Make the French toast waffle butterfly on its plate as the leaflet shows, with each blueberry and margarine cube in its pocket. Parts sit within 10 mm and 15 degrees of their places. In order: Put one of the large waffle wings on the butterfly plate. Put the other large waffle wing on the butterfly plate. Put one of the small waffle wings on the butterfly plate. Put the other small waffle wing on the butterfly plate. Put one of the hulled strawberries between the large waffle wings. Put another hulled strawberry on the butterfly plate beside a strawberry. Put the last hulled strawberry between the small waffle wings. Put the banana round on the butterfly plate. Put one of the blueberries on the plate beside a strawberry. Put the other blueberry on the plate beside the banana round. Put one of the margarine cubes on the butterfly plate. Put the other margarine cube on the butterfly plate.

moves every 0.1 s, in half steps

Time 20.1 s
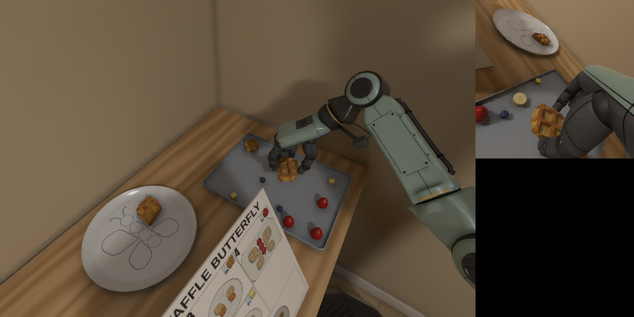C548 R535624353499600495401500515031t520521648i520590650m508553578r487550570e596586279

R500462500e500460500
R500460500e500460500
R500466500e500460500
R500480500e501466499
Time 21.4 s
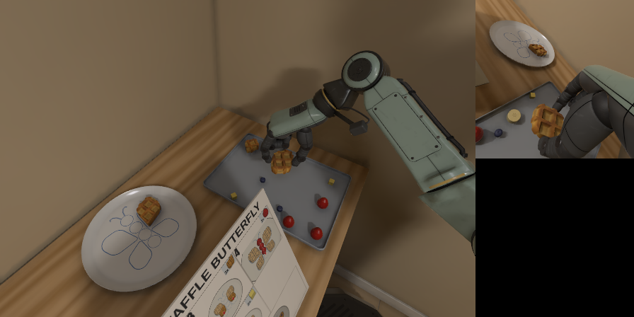C548 R529613351500600495401500515031t520522648i520589650m508553578r487550570e595575279

R409480468500506500500
R399480463501508501500
R394480463500508503500
R391480463500510503500
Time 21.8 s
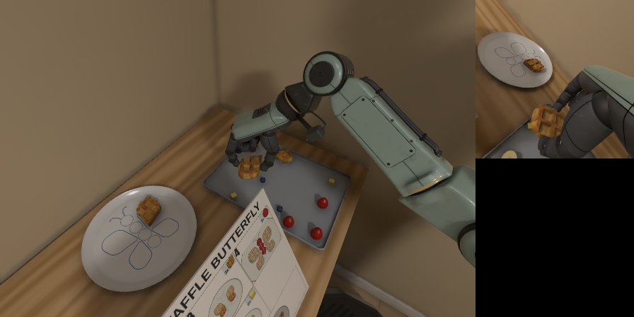C548 R505609343500600495402501521031t520522648i520589650m508553578r487550570e590574282

R388482463500512503500
R389486462500512503500t501505500r500501499
R389488462500512503500
R388490463500514503500
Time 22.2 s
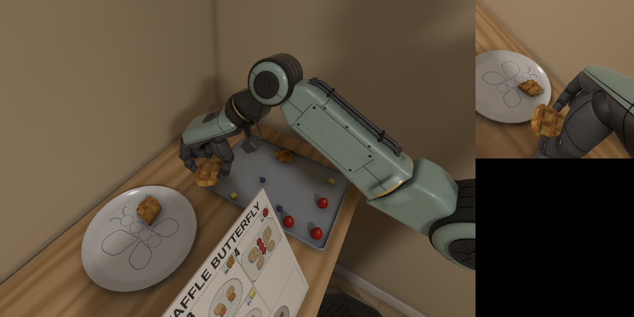C548 R483606336499600495404501529031t520522648i520589650m508553578r487551569e578572286

R389496464501516501500t501506500
R389502464501518501500
R386510464500518503500
R389516464500518503500
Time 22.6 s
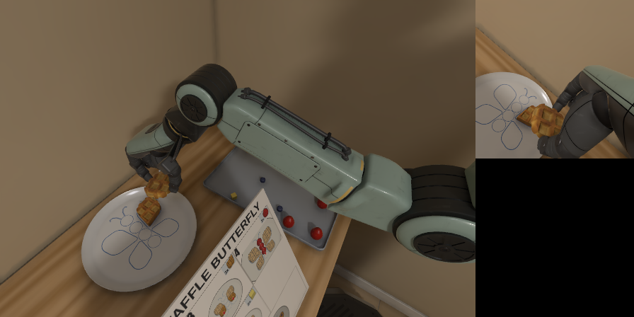C548 R455606327499600495409501542030t520522649i520589650m508553578r487551569e562567288

R399526469500520503500
R407534472501520501500
R420540477501518501500
R435544481500516503500
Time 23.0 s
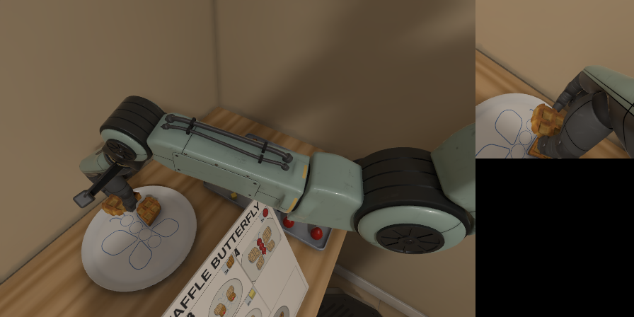C548 R434613320499600495416501555030t520522649i520589650m508553578r487551569e545558287

R448548486500516503500
R461552490503516503500
R472556494503516503500
R482556495501514501500
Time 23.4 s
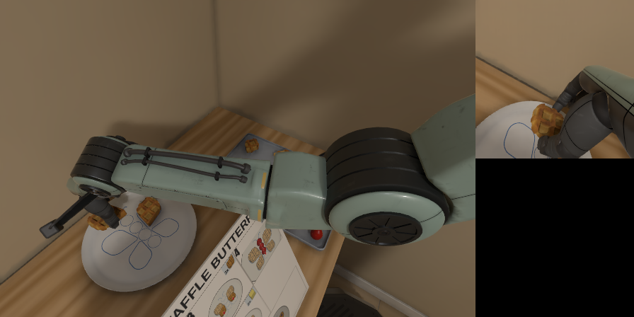C548 R425623318497600496422501563030t520522649i520589650m508553578r487551569e534550286

R492548500501512501500
R499534501501510501500
hold
R501502501
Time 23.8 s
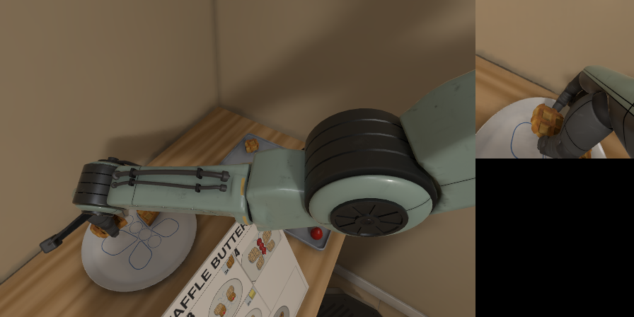C548 R422632317497600496428500569030t520522649i520589650m508553578r487551569e529545285

hold
hold
hold
R506506489
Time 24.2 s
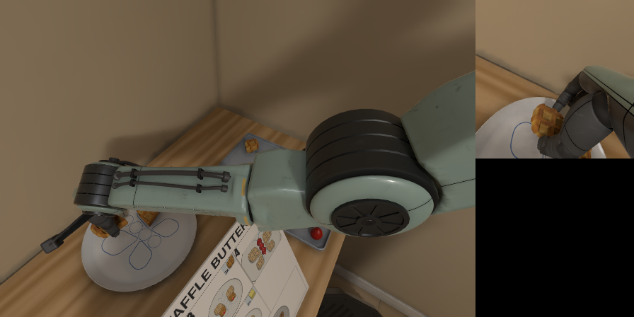C548 R423633317496600497428500569030t520522649i520589650m508553578r487551569e529545286

R510514479
R513522476
R511526476
R508532482
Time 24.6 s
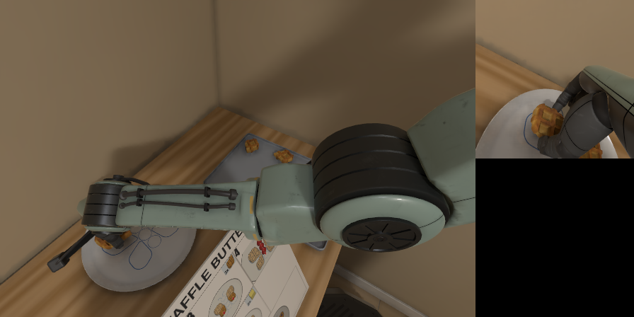C548 R425637312496600497428500569030t520522649i520589650m508553578r487551569e531548283

R503530494499498499500
R500522500
R500516503
hold
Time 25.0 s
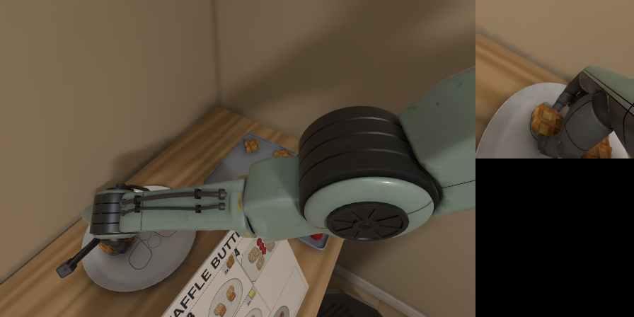C548 R425643312497600496427501569030t520522649i520589650m508553578r487551569e526543284

R500500500
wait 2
Rt500504499
Rt500501500i500498500
Rt500499500i500501500
hold
Rt500499500i500501500
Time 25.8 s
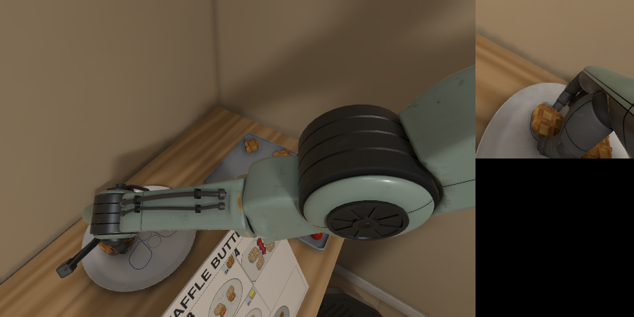C548 R425643311497600496427500569033t520520649i520591650m508553578r487551569e526543284

Rt500499500i500501500
Rt500497500i500503500
Rt500493500i500507500m500499503r500499503
Rt500494500m500499507r500499506
Rt500497500i500503500m500499508r500497508
Rm500500507r500499506
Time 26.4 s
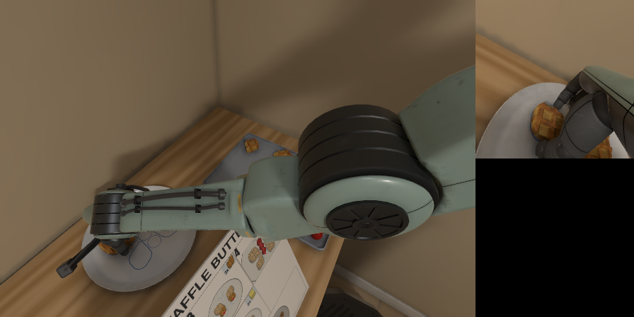C548 R425643312497600496427501569041t520515649i520597650m508552583r487550573e526543284

Rm500500505r500499505
hold
R500498500t499500500
R500496500r500500501
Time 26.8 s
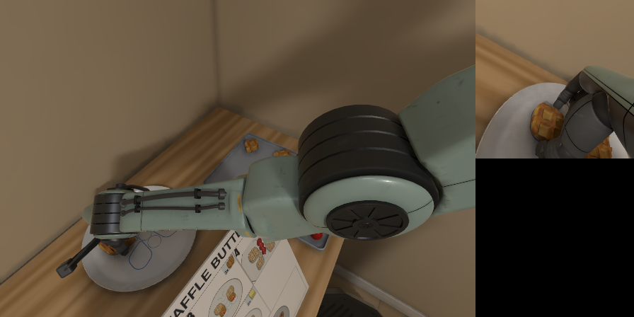C548 R425643312497600496427500569041t520515649i520597650m508552589r487548579e526543284

R500482500
R500464500
R501448501
R504442502499498501500
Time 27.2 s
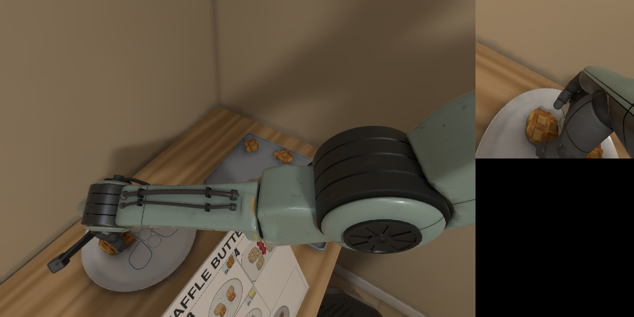C548 R425635312497600496427500569041t519515649i520597650m508552589r487549580e532549283

R510438505499496501500
R518438510499496501500
R522438515499496501500
R529440519497496500500
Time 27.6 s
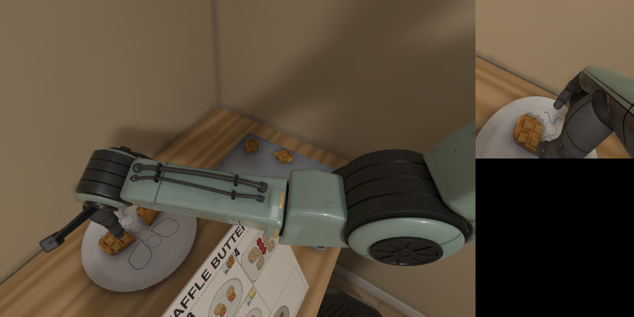C548 R429621313495600495425499567041t519515649i520597650m508552589r487549580e541556283

R549444531496498501500
R568452543
R585468552496502501500
R596484561496502501500
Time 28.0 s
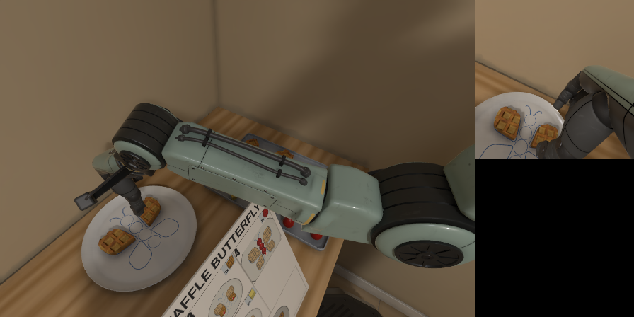C548 R440611320493600493425500566041t519515649i520597650m508552589r487549580e554564285

R601498564496504501500
R603506565496506501500
R603510565497506503500
R601512567497506503500
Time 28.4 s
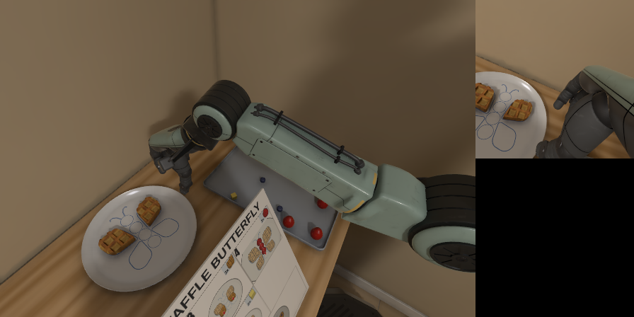C548 R465611336490599490427500569041t519515649i520597650m508552589r487549580e572570285

R601514567497508500500
R601514567497510500500
R600516565497510503500
R599518564497510503500
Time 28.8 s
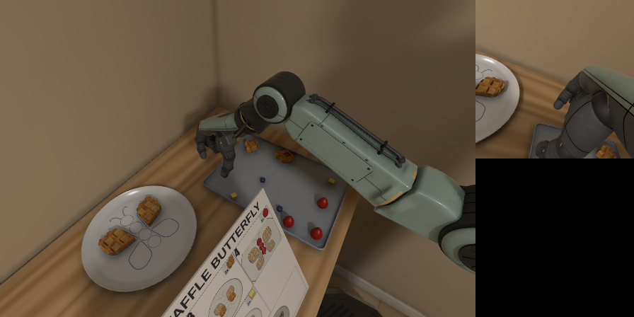C548 R488614350487598488432500573041t519515649i520597650m508552589r487549580e584573284

R599518566497510503500
R599518566497510503500
R599520564497512503500
R599520564497512503500
